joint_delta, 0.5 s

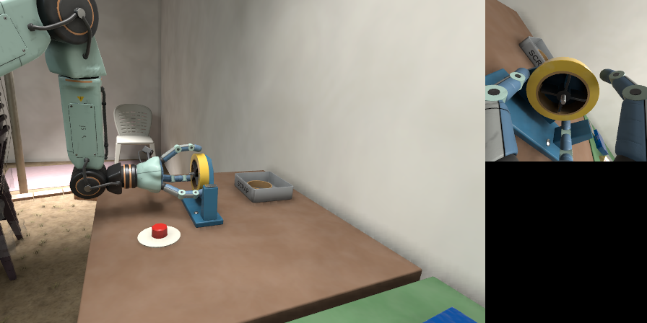R joints -44 43 121 46 -90 50, 492 269 98, 100 -7 0, -5 -87 49, 118, tips 0 -70 147, 57 33 147, -56 32 147. Torso joints 183. Base. Camera 257 -418 327, 47 85 -25, 88 -46 8

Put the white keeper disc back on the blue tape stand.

R469498534531473519503t500502500i502502500m497502500 B500500500
